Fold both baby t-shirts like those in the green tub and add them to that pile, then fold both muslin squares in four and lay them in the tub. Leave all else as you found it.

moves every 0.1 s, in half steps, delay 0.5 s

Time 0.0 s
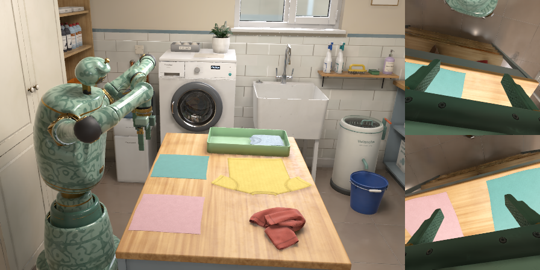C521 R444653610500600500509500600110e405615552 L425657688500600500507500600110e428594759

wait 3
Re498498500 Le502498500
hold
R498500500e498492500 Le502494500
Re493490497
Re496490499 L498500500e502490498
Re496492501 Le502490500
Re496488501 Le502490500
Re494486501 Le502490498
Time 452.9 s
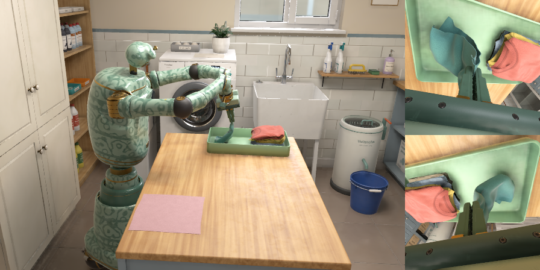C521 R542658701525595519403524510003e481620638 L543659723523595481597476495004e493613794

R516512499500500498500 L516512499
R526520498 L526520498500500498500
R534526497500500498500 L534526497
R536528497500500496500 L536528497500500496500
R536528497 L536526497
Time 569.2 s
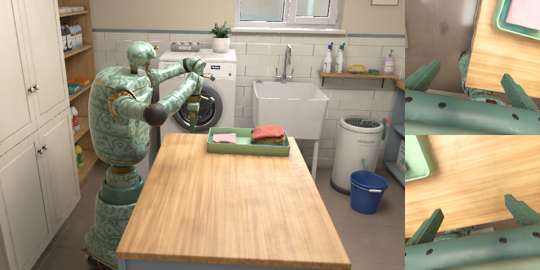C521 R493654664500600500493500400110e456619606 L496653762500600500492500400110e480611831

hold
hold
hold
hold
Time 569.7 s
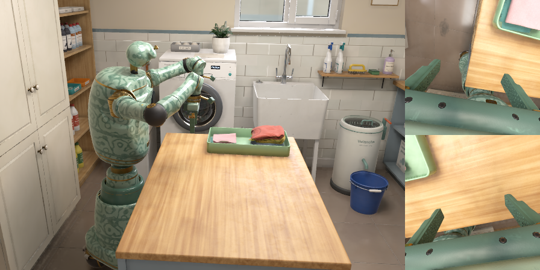C521 R493654664500600500493500400110e456619606 L496653762500600500492500400110e480611831

done
